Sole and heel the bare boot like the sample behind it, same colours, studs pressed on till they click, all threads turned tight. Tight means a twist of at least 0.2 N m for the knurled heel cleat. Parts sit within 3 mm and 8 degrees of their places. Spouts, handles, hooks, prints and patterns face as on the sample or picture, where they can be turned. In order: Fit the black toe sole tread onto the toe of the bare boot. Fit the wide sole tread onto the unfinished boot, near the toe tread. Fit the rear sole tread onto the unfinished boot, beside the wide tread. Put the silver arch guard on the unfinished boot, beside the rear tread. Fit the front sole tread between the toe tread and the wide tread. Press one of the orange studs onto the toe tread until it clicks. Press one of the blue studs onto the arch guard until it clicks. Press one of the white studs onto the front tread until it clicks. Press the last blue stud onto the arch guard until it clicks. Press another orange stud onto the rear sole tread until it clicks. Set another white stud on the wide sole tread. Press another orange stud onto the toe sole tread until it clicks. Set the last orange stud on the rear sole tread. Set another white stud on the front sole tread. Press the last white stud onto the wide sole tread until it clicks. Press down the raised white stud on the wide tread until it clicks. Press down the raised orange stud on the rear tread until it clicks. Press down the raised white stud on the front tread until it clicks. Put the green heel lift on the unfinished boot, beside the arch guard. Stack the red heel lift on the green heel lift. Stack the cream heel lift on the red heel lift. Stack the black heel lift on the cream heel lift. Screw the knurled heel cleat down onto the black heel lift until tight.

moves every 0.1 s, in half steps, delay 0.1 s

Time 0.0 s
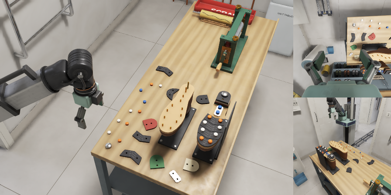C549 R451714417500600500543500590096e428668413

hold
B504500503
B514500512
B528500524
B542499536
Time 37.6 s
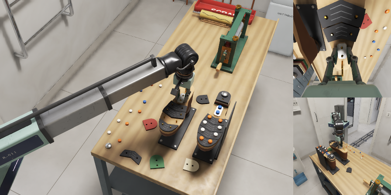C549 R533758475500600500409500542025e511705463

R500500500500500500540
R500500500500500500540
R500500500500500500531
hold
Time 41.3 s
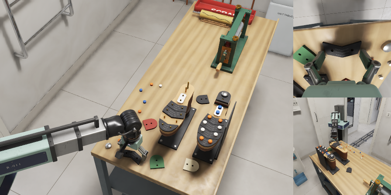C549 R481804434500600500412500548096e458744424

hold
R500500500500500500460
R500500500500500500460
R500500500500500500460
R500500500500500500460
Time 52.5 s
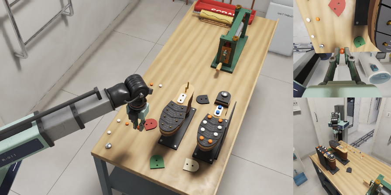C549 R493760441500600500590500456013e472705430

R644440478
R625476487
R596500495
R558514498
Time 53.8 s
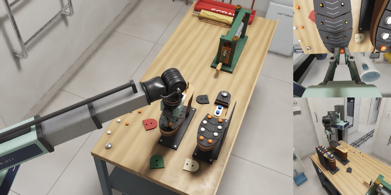C549 R519754437500600500590500456013e496701429

R501522499
R500526500
R500528500
R500526500
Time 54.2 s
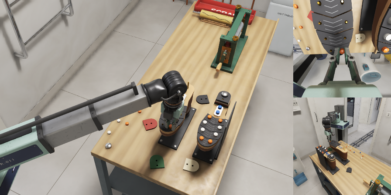C549 R519756437500600500590500456013e497703429

R501524501
R501512501
R501502501
R501498501
hold
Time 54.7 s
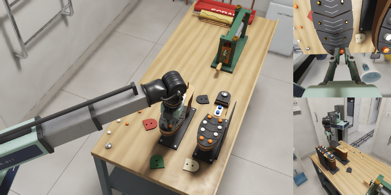C549 R519756437500600500590500456013e497703429

hold
hold
R501498501500500500515
hold
hold
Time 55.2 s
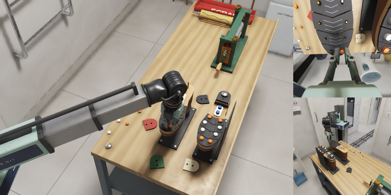C549 R519756437499600500590500456021e497703429

hold
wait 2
R499494499
R499484499
R496470507
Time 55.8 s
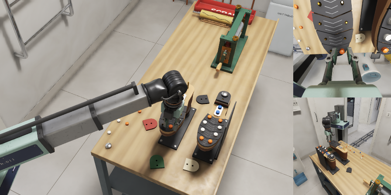C549 R519756437499600500590500456029e497703429

R489460521
R476462550
R457474586
R441494618
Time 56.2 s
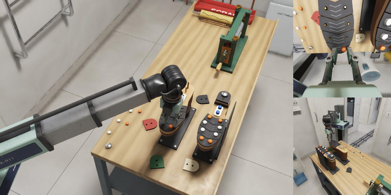C549 R518750440499600500590500456029e495698431

R430518639
R431542646
R437562646
R443578644
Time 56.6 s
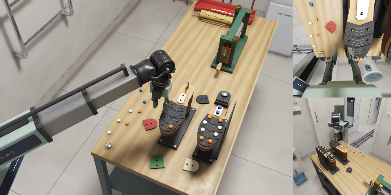C549 R507752463500600499590500456029e485701454

R450592640
R453600634
R457610630
R462616623
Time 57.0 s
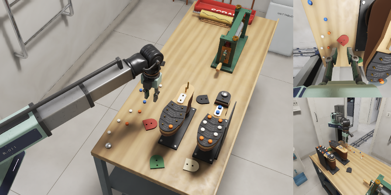C549 R499767485499600499590500456029e478715473

R466620616501498499500
R473616597
R481604570
R487578542
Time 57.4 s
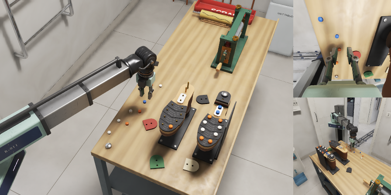C549 R494786503500600499590500457029e475731488

R494544520
hold
hold
R500502500
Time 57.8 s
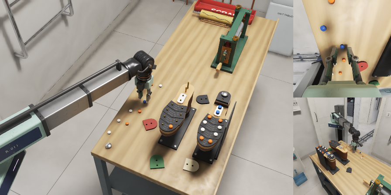C549 R493793507500600500590500457029e474736490

hold
R500504500
R501518499
R501536499500502500500
R501542499
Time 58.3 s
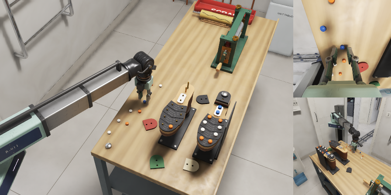C549 R493796507500600500590500457029e474738490

R501536499
R500520500
hold
hold
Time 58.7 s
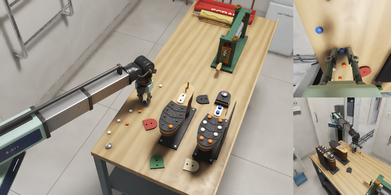C549 R493800506500600500590500456029e474742490

hold
hold
R500500500500500500471
hold
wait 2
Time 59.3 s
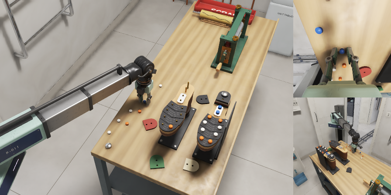C549 R493800507500600500590500456015e474742490

hold
hold
R503486497
R507462493
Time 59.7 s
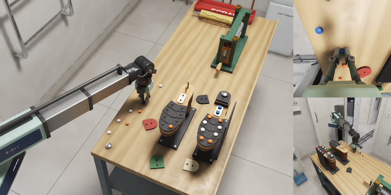C549 R493800506500600500590500456014e474742490

R520430481
R538400465
R556382448
R570374437
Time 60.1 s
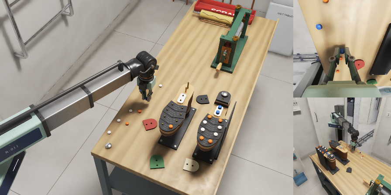C549 R497789503500600500590500456014e476734488

R577374430
R580376428
R583382425
R589388420
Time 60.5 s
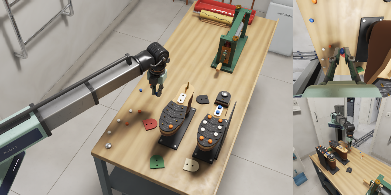C549 R510767491500600500590500456014e490712477

R593402415
R598420411500498500500
R589448420
R573480435
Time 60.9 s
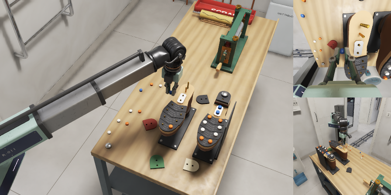C549 R525753477500600500590500457014e504700465

R550502456
R526510478
R512510492
R503506497
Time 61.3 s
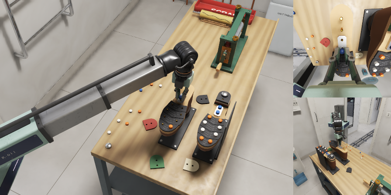C549 R531753472500600500590500457014e509700460

hold
hold
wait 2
R499504501
R500508503
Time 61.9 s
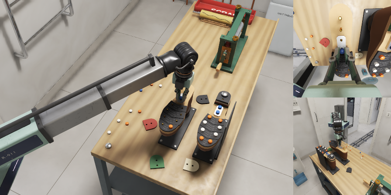C549 R532754471500600500590500457014e510701460

R500514503
R499520501
R500526500
R500530500
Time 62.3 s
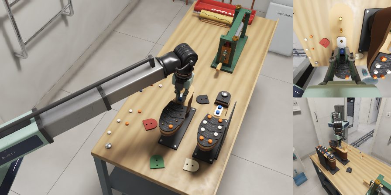C549 R531756472500600500590500457014e509703460

R500526500
R501524501
R501512501
R501502501
R501500501
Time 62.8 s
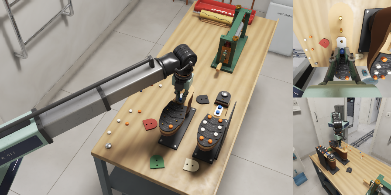C549 R531756472500600500590500457014e510703460

hold
hold
R500500500500500500515
hold
hold
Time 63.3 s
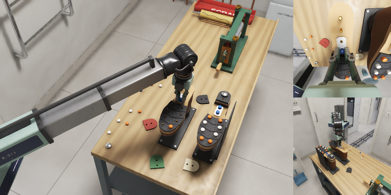C549 R531756472500600500590500457014e509703460

hold
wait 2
R500498500
R500488500
R497476500
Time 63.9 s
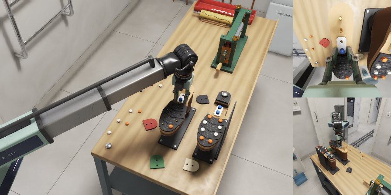C549 R531755472500600500590500457029e510702460

R486464500
R465460497
R427474495
R387494491
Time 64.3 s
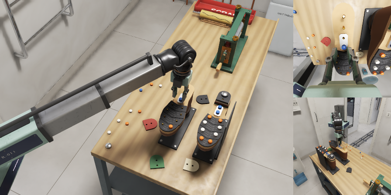C549 R529751471500600500590500457029e508699460

R359526487
R343550485
R344568482
R344578479
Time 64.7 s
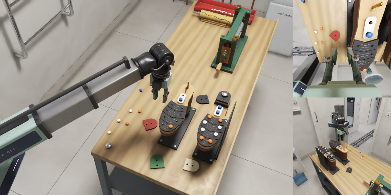C549 R504756469500600500590500457029e482703457

R348586478
R349592476500502500500
R352596477
R355600477
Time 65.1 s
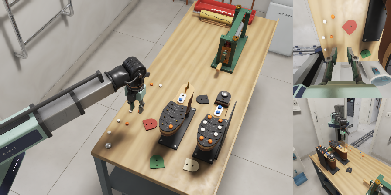C549 R479770466501600500590499457029e458716452

R361604477
R371606479
R396596482
R428582488
